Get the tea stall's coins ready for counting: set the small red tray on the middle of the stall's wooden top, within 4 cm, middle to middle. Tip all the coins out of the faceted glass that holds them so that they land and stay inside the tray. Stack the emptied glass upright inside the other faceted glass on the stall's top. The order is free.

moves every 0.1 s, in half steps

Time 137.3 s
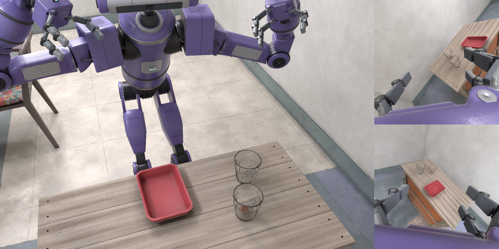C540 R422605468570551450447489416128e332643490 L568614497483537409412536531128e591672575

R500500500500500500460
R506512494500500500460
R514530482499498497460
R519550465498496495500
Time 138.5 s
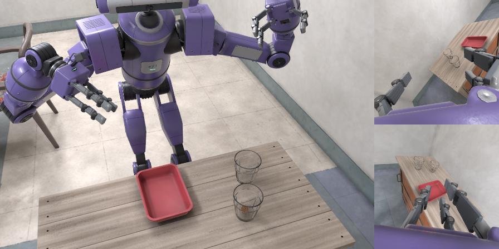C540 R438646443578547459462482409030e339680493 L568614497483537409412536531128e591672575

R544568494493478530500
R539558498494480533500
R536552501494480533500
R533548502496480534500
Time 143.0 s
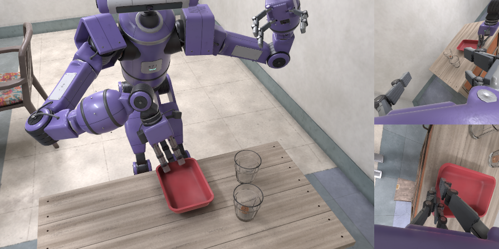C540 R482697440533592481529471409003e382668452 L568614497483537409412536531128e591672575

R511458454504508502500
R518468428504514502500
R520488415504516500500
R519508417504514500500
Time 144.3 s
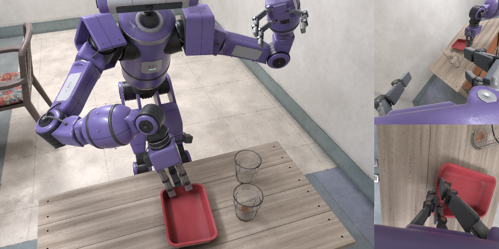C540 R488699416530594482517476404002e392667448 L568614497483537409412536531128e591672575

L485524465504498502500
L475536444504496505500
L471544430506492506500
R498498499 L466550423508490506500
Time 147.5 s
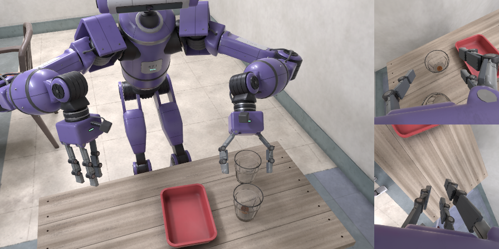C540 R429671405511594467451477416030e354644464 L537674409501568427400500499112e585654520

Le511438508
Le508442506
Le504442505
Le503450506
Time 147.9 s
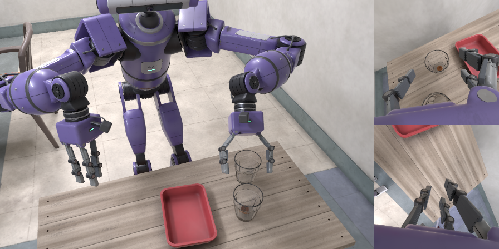C540 R429671405511594468451477416030e354645464 L537674409501568427400500499112e587640522

hold
hold
hold
L500498500
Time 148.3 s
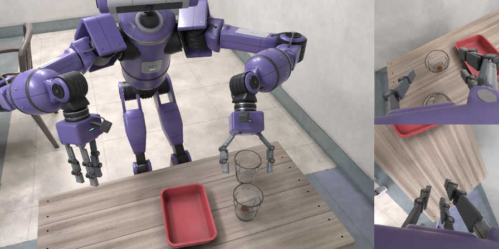C540 R429671405511594468451477416030e354644464 L537674410501568427400500499112e587637522

hold
L500504496
L499524484
L500542470
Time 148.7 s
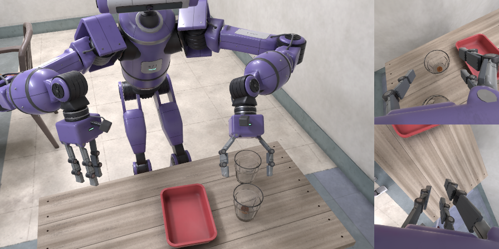C540 R429671405511594467451477416030e354644464 L537678407500568427400500499112e587638521

L499548463e486522475
L499546463
L500534470
R500500500 L501522480
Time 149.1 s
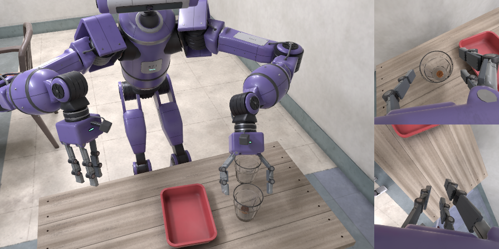C540 R429671405511594467451477416030e354644464 L537686400500568427400500499112e584643516

L501510489
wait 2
L499500502500500500460
L500500500500500500460
L500500500500500500460
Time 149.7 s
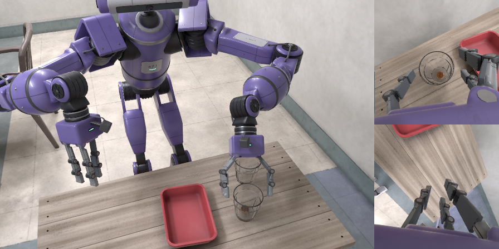C540 R429671405511594468451477416030e354644464 L537687399501568427400500499112e583644515

hold
hold
L500500500500500500460
L500500500500500500467
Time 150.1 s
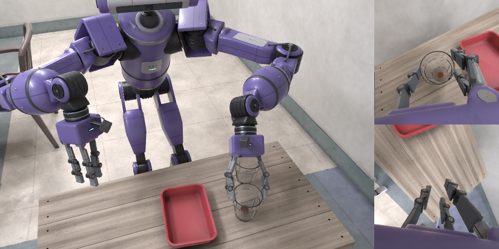C540 R429671405511594467451477416030e354644464 L537687399501568427400500499081e583644515

hold
hold
L496488500
L488472498
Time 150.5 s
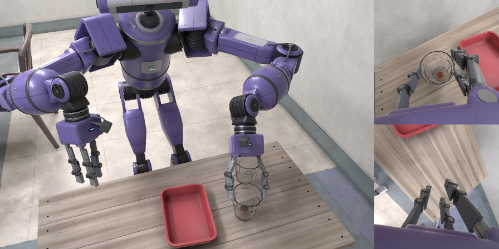C540 R429671404511594468451477416030e354644464 L536686399501568427400500499080e583644514

L471454496501496507500
L454448496505490516500
L449454493506486523500
L449468493506484528500e479492471
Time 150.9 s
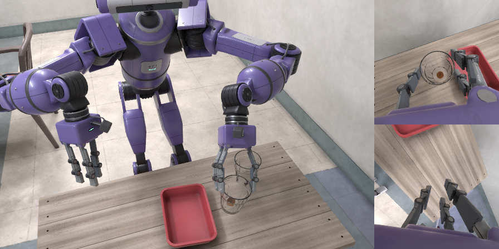C540 R429671404511594467451477416030e354644464 L527676398497571430401486491080e580642509

L451480494504482531500e483498477
Re504506497 L453488495504482531500
L455492494504482531500
L455494494502482530500
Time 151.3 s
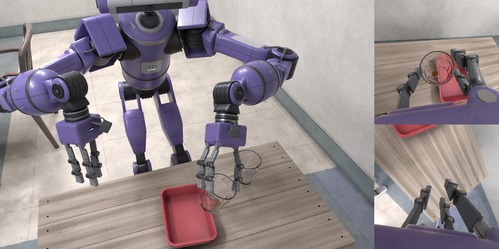C540 R429671404511594468451477416030e354645464 L516674396489571431410464476080e576643504

L455494494500482530500
L455498494500484530500
L455500494499486531500
L455500494498486533500
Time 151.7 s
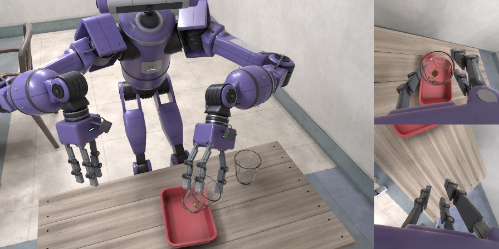C540 R429671404511594467451477416030e354645464 L506673395482568429425444466080e573648501

L453504495498486533500
L453506495496488534500e488532493
L451510494496490534500e488536496
L451512494493492535500e486544497
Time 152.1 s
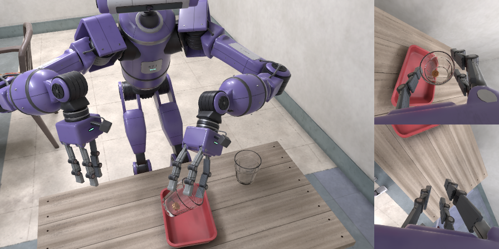C540 R429671404511594468451477416030e354645464 L496675393472560425445426462080e570655500

L446520494493494535500
L446528494493496535500
L453532495495498531500
L462534496496498525500
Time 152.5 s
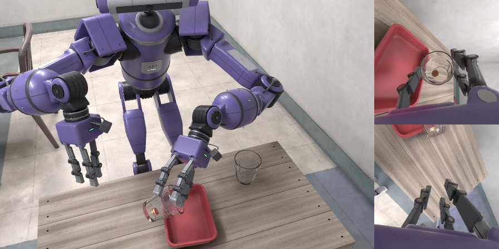C540 R429671404511594468451477416030e354645464 L485682392461548422466413464080e566669500

L475524496496500516500
L489510499499500506500
hold
hold
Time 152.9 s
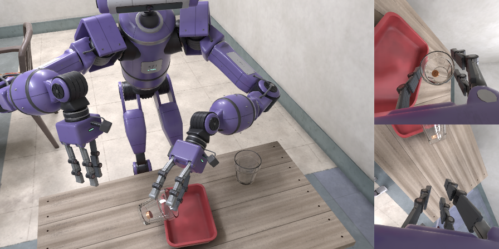C540 R429671404511594468451477416030e354645464 L482684391459546421470411464080e564674501

L505496503498496512500
L508494502495492527500e503534524
L510496503492490532500e500546530
L510498503491490529500
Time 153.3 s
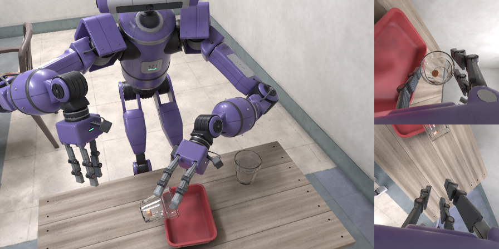C540 R429671404511594468451477416030e354645464 L484683392457535417489406467080e564680505

L510502503493492526500
L508498502494494524500
L508500502492496523500
L506500501493496521500
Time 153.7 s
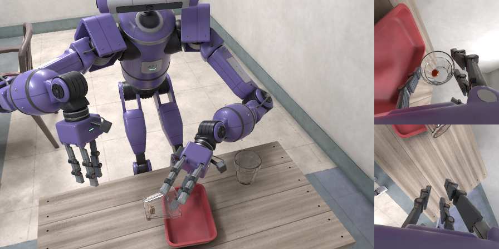C540 R429671404511594468451477416030e354645464 L486684392455522414507404471080e562691511

L508500502493496521500
L505496503493498521500
L507496504493498521500e491526520
L508494502493498521500e491526518
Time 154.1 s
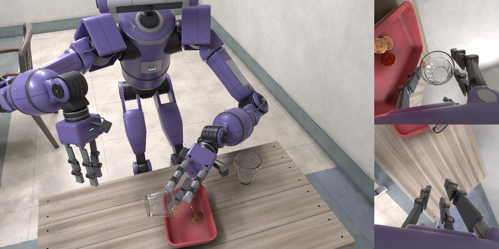C540 R429671404511594468451477416030e354645464 L488683393454511412523406476080e560698516

L506496501494498520500e481534519
L505496503495498518500e475536518
hold
L502500501498500504500
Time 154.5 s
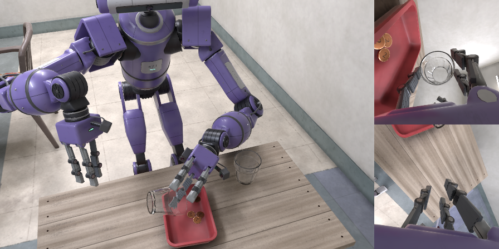C540 R429671404511594467451477416030e354645464 L489682393454504411533408479080e556704519

hold
hold
L504478505501498494500
L510456507505496487500
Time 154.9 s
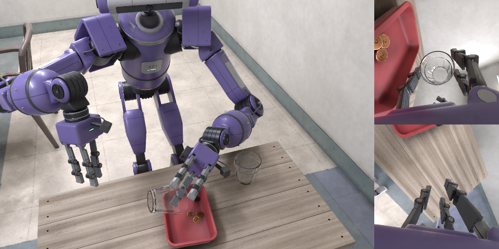C540 R429671404511594468451477416030e354645464 L489679394455506411530407479080e556703519

L516442513510492473500
L523440517514488460500
L530440520517486455500
L534446525519488451500e540404455
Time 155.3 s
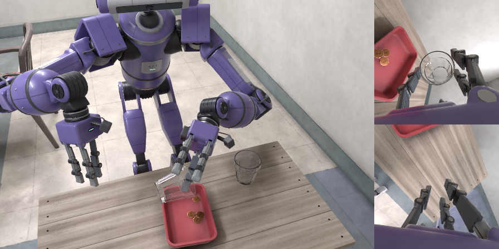C540 R429671404511594468451477416030e354645464 L495667398469529409503405469080e562692511

L537456529522494450500e542392459
L541462529522496450500e535394464
L542470531524500451500
L542474531524504451500
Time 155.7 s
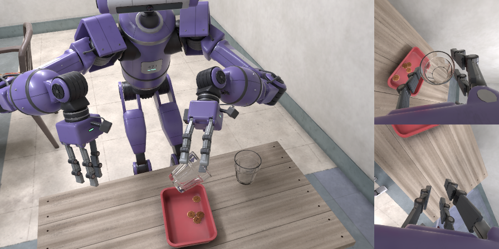C540 R429671404511594468451477416030e354645464 L504659405486553416469417453080e569669504

L544478532522510450500
L544482532520514449500
L544486532519518451500
L544490532516522452500
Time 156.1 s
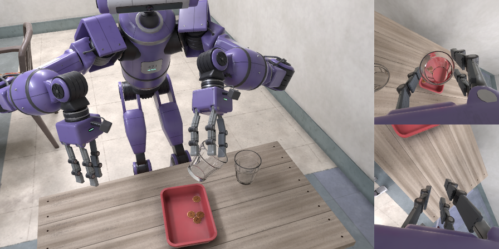C540 R429671404511594468451477416030e354645464 L513656412500568426436444448080e573653502

L546492533513524455500
L545492535511526454500
L547494536508528455500
L548498537506528455500
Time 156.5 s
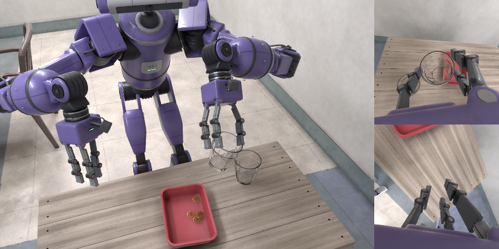C540 R429671404511594468451477416030e354645464 L523654420511571431411475461080e579644508

L555500541504526454500e535470550
L559506543502522458500e540474562
L556514543500514475500e539484571
L553522542500506491500e536492573
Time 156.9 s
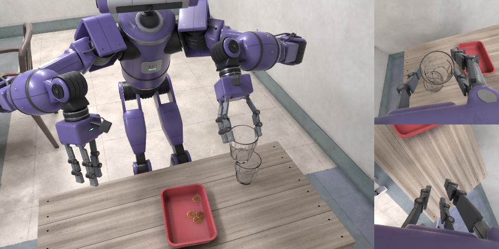C540 R429671404511594468451477416030e354645464 L536657429518568429403499474080e587639521

L542524531e525498559
L530524520e518498543
L513514509
L503502504501498498500
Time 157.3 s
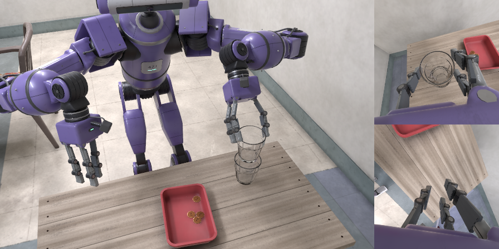C540 R429671405511594468451477416030e354645464 L541661433518568429403499474080e591638532

hold
hold
L500520500
L500540500
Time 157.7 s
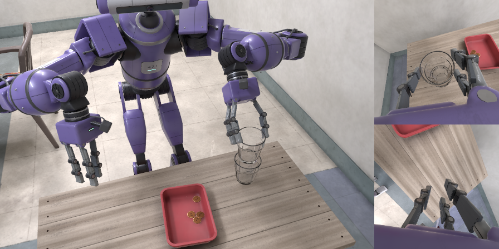C540 R429671405511594467451477416030e354645464 L541664433519569430404500474080e591639531

L500552500
L500554500
L499550502
L499540502
